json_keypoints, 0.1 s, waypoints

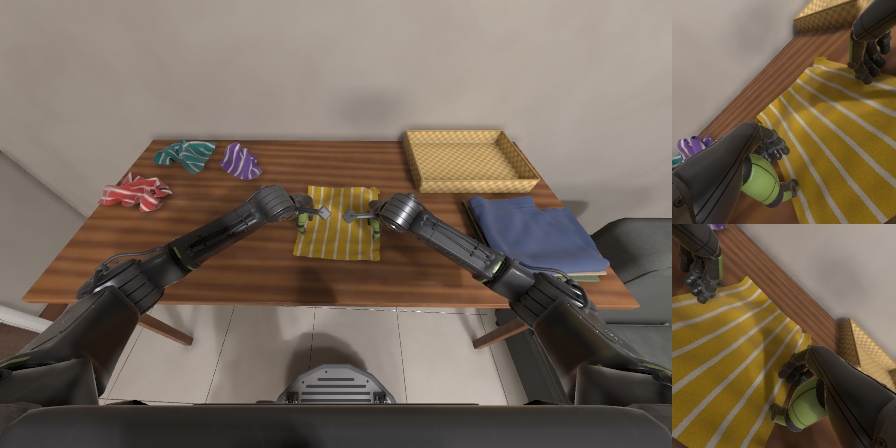R 525 -110 782, 0 -1 -100, 100 6 0, 38, tips 15 21 124, 21 73 125, 4 73 125, -13 74 122, -28 75 109. L 543 90 785, 0 -1 -100, -98 21 -1, 37, tips 15 -21 124, 21 -73 125, 4 -73 125, -13 -74 122, -28 -75 109. Base. Head 0 52. Camera 98 0 1353, 62 0 -79, 0 -100 0
{"right": {"points": [524.7, -109.7, 901.6, 496.3, -112.2, 781.5, 553.8, -108.5, 781.7], "thumb": [14.7, 20.6, 124.3], "index": [21.4, 73.3, 125.3], "middle": [3.9, 73.1, 125.4], "ring": [-12.9, 73.9, 121.9], "little": [-27.8, 75.5, 109.5]}, "left": {"points": [542.2, 90.7, 905.0, 514.8, 95.8, 784.8, 570.7, 83.6, 785.2], "thumb": [15.0, -20.8, 124.2], "index": [21.2, -72.7, 125.1], "middle": [3.8, -73.2, 125.4], "ring": [-12.7, -73.6, 121.8], "little": [-28.0, -75.5, 109.0]}, "base": [0.0, 0.0, 0.000], "head": [0.000, 0.906]}

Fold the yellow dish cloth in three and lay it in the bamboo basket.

{"right": {"points": [525.7, -110.6, 902.1, 496.8, -112.1, 782.2, 553.6, -108.4, 782.0], "thumb": [14.9, 20.5, 124.3], "middle": [3.9, 73.0, 125.4], "ring": [-12.9, 73.9, 121.8], "little": [-27.8, 75.4, 109.5]}, "left": {"points": [541.1, 90.3, 905.5, 514.2, 95.2, 785.2, 569.8, 83.2, 785.7], "thumb": [15.2, -20.4, 124.2], "index": [21.2, -72.8, 125.1], "middle": [3.9, -73.0, 125.4], "ring": [-12.7, -73.6, 121.7], "little": [-28.0, -75.6, 109.0]}, "base": [0.0, -0.6, 0.000], "head": [0.002, 0.905]}
